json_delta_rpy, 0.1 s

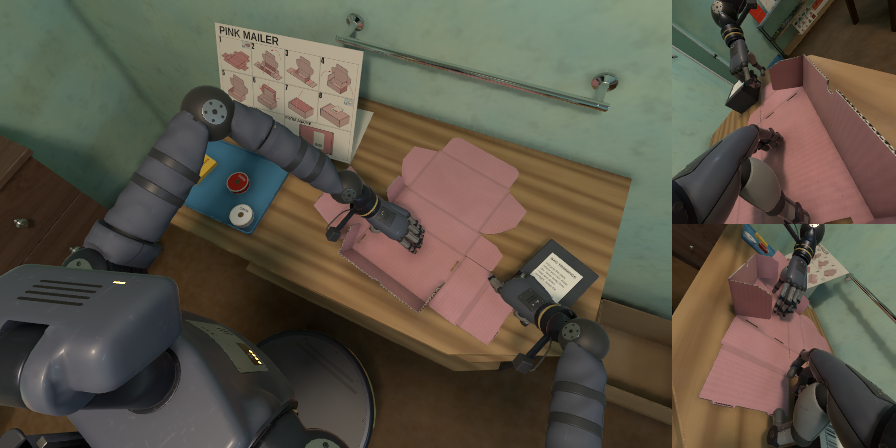R 537 -327 33, 16 6 -98, 32 94 11, 30, tips 16 16 107, 16 78 108, 6 44 74, -10 40 67, -21 39 59. L 523 -33 18, 14 0 -99, -13 99 -2, 96, tips 15 10 123, 21 -106 124, 4 -106 126, -13 -107 122, -28 -104 102. Base. Camera 203 -248 945, 26 35 -90, 62 -78 -12

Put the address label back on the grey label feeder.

{"right": {"little": {"little_x": 0.3, "little_y": 0.1, "little_z": 1.3}}}
